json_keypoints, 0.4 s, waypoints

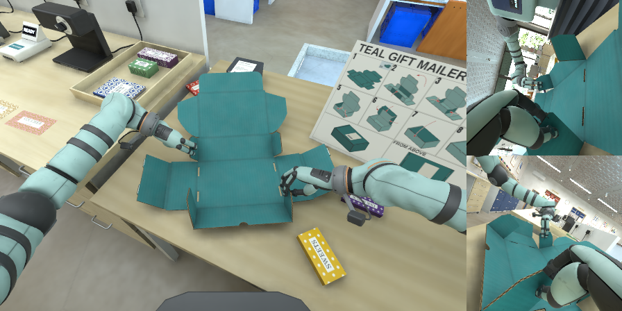R 394 -132 67, -4 44 -90, 60 73 33, 0, tips 7 33 103, 18 39 103, 4 47 106. L 525 118 64, 18 -52 -83, 57 75 -34, 0, tips 16 -33 104, 17 -45 106, 2 -39 103. Base. Head 0 45. Camera 143 0 546, 61 0 -80, 0 -100 0
{"right": {"points": [398.4, -183.9, 174.4, 387.9, -138.8, 63.3, 399.9, -124.3, 69.8], "thumb": [6.5, 33.4, 102.6], "index": [17.6, 38.9, 103.5], "middle": [3.9, 46.8, 106.1]}, "left": {"points": [503.2, 181.0, 164.1, 530.9, 125.8, 60.7, 519.5, 110.8, 67.6], "thumb": [15.6, -32.8, 104.0], "index": [17.2, -45.2, 105.6], "middle": [2.4, -38.5, 103.0]}, "base": [0.0, 0.0, 0.000], "head": [0.000, 0.780]}

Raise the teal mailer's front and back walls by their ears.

{"right": {"points": [411.6, -179.0, 168.9, 400.0, -136.3, 56.9, 412.9, -122.1, 62.8], "thumb": [16.4, 60.7, 88.5], "index": [15.5, 23.4, 95.2], "middle": [4.1, 33.1, 99.3]}, "left": {"points": [486.1, 182.4, 151.0, 522.2, 121.8, 53.3, 509.9, 107.5, 59.8], "thumb": [17.6, -62.8, 88.0], "index": [15.6, -23.2, 94.2], "middle": [4.4, -32.6, 100.0]}, "base": [0.1, -0.1, 0.000]}
